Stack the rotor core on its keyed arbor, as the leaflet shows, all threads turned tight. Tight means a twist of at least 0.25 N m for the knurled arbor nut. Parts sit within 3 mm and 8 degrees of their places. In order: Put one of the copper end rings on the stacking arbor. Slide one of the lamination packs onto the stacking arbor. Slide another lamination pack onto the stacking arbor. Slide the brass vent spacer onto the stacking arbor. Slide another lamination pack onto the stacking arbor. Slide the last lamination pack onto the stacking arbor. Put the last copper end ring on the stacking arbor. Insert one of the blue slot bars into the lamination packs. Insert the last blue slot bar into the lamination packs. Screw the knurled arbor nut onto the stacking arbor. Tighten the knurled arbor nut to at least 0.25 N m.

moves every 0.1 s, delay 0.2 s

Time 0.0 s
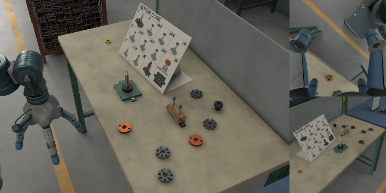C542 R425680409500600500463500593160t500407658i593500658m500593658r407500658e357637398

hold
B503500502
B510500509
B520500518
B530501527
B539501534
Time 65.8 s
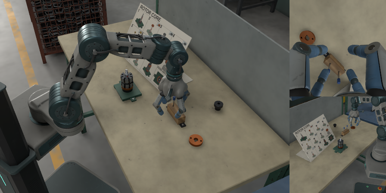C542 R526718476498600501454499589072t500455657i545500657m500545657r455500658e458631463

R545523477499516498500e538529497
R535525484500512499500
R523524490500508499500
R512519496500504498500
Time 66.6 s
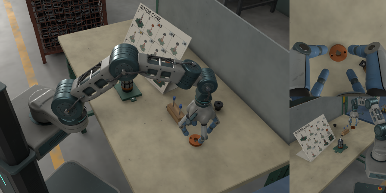C542 R551734461500600501485499599072t500455657i545500657m500545657r455500658e482648461

hold
R500500501500500500500
R500505501
R499513501
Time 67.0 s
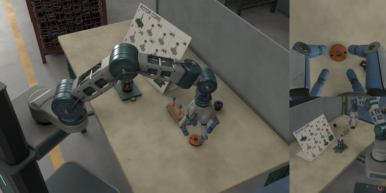C542 R551734462500600500485500599072t500455657i545500657m500545657r455500658e482648461

R499520501
R499523501500501500500
R500521501
R500516501
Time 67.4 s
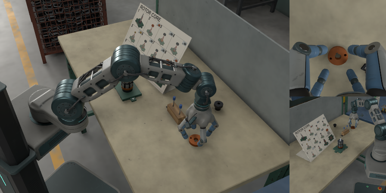C542 R551740462500600500485500599072t500455657i545500657m500545657r455500658e483650461

R499510500
hold
hold
R500501500
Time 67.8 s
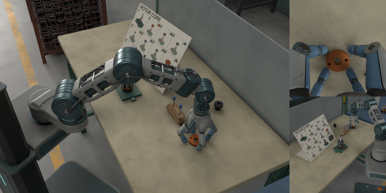C542 R550746462500600500486500599072t500455657i545500657m500545657r455500657e484652461

hold
Rt500511500i489500500m500489500r512500500
hold
Rt500510501i489500501m500489501r511500500
Rt500510497i484500495m500484495r518500494
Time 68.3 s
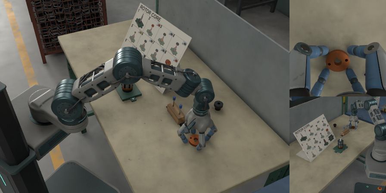C542 R551746462500600500486500599061t500460657i541500657m500541657r459500658e484652461

Rt500521490i468500484m500467484r533500483
Rt500528485i459500476m500459476r542500476
R499497500t500525488i462500479m500462479r538500479
R499488500t500527487i459500476m500458476r542500476
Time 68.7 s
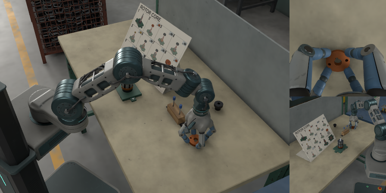C542 R550746462500600500486500599051t500465656i535500657m500535657r465500657e484652461

R492476505500498500500t500528486i458500474m500457474r543500474
R480467512500495500500i457500474
R466464518500492500500m500457473e466470502
R456467523500490500500e458470501
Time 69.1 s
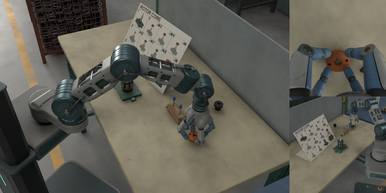C542 R548740464500600500484500599050t500466656i535500657m500535657r466500657e482649461

R452472528500488500500
R451476533500487501500
R453478537500486501500
R456479541500486501500
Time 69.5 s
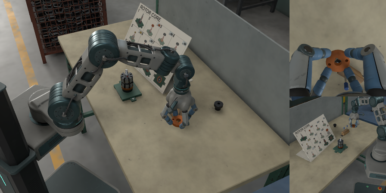C542 R530727474501600500469500595050t500466656i535500657m500535657r466500657e465636462

R459480544500485501500
R462482548500485501500
R463483550500485501500
R464484551500485501500
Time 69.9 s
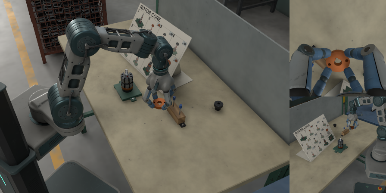C542 R511718492501600500449501586050t500466656i535500657m500535657r466500657e449628466

R465485551501485501500
R465488552501486501500
R465491552500487501500
R465494551500488501500
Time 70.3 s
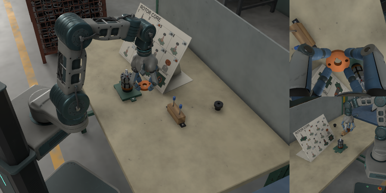C542 R496712513501600500432501573050t500466656i535500657m500535657r466500657e442625470

R468496547500489501500
R473499539500492501500
R480501529501495501500
R487501519501496500500
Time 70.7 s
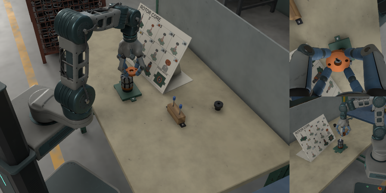C542 R482710534500600500421501561050t500466656i535500657m500535657r466500657e441624477

R493500510
R497499505
hold
hold
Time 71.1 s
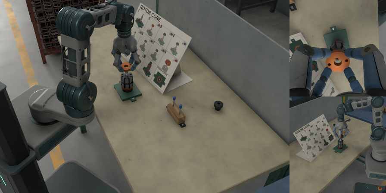C542 R476711541500600500418500557050t500466656i535500657m500535657r466500657e442624481

hold
hold
R500506499500500501500
R500512499501500501500
R500516500502499501500
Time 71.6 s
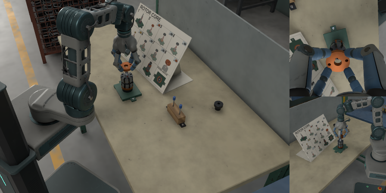C542 R476710541500600500418500557050t500466656i535500657m500535657r466500657e442624481

R500517500e504505502
R500515500501500501500
R500511499
R500508500
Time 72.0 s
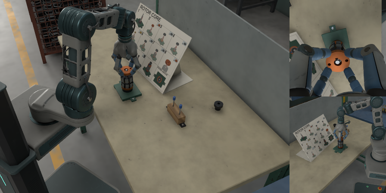C542 R476716541499600502418498557050t500466656i535500657m500535657r466500657e443625482

R500506500
R499503500
hold
hold
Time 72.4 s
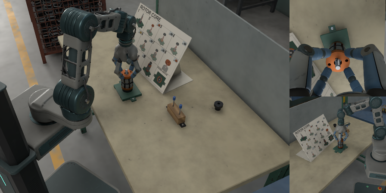C542 R477721541498600502418497557050t500466656i535500657m500535657r466500657e444626483

R500500500t500521491i466500482m500465481r534500482
Rt500507498i488500496m500487496r512500496
Rt500499500i501500500m500501500r499500500
Rt500497500i503500500m500503500r497500500
Rt500495500i505500500m500505500r495500500
Rt500491501i509500500m500509500r491500500
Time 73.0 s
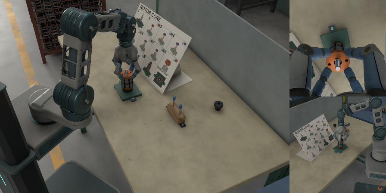C542 R477722541498600502418497557054t500464656i537500657m500537657r464500657e444626483

hold
Rm500505500
R500498500i502500500r498500500
R500490500
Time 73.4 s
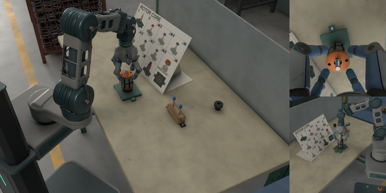C542 R477722541498600502418497557071t500455657i545500657m500545657r455500657e444626483

R500481500
R499471500499500499500
R499466500498500499500
R500470501498500499500
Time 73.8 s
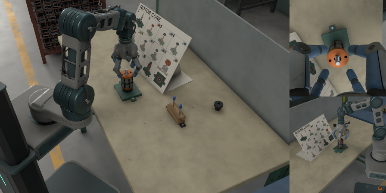C542 R477716541498600502418497557072t500455657i546500657m500546657r455500657e443626482

R500480501
R500491500
hold
R500500500
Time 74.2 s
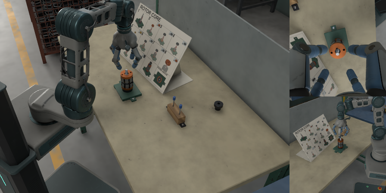C542 R476705541500600501418499557072t500455657i546500657m500546657r455500657e441624480

hold
hold
B494500499
B484500497
B473500495
